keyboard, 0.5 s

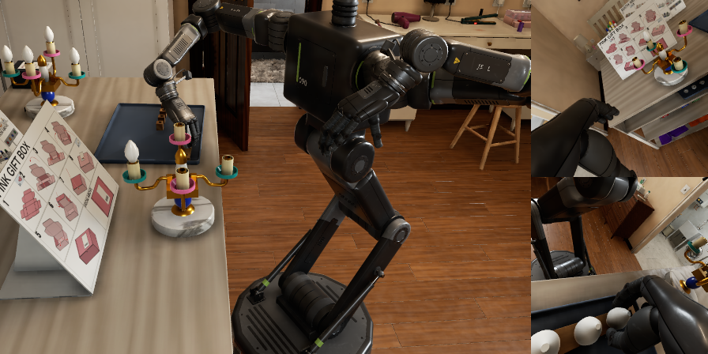R -209 749 1418, 0 100 0, 76 0 -66, 30, tips 15 24 124, 24 69 125, 6 69 126, -10 40 66, -22 39 60. L 197 468 901, -1 100 0, 97 1 23, 96, tips 15 12 123, 21 -106 124, 4 -106 125, -13 -107 122, -28 -104 102. Base. Camera 1652, 3 52 85, 100 -5 0

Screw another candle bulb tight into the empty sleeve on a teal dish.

R> x19 thumb 1 8 -2 index -1 -4 -1 middle 0 -3 -2 ring 0 0 -3 little 1 0 -2
